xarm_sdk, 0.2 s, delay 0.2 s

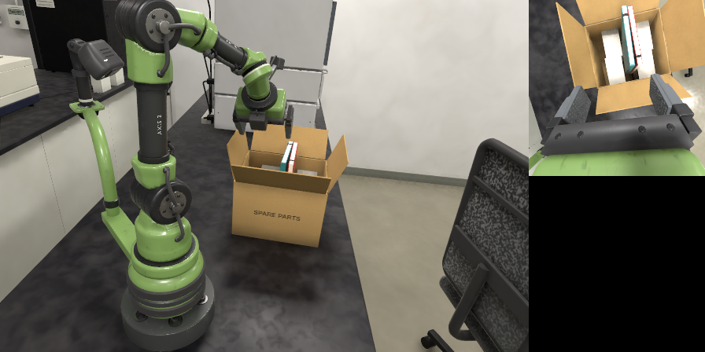R 282 73 1158, 51 34 -79, 62 -78 6, 94. Camera -195 -460 1416, 59 65 -47, 76 -64 8
arm.set_servo_cartesian([282.1, 72.8, 1158.2, 175.5, -37.5, 41.2])
arm.set_gripper_position(850)

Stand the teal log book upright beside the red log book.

finish()
